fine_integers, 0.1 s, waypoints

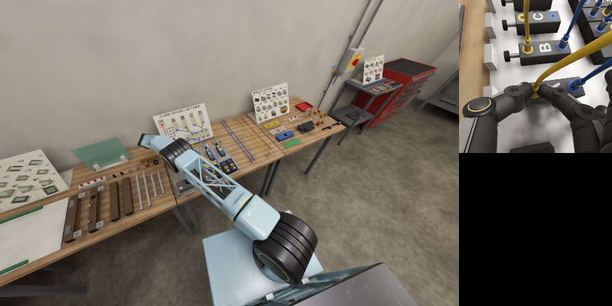R 839 280 943, -3 -70 -71, -100 1 3, 3, tips 0 -15 174, 30 105 172, 0 12 177, -30 107 171. Base. Head -17 49. Camera 14 180 1835, 63 -20 -75, -30 -96 0
83935,27976,94286,17518,-17496,6894,344,0,-1481,17445,3034,10479,17158,0,1193,17678,-3034,10713,17082,0,0,0,-3006,8497

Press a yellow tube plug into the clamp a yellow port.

83879,27786,93665,17554,-17549,6874,229,0,-1946,17448,3034,12077,16015,0,1516,17636,-3034,12030,16060,14,0,-5,-2982,8501
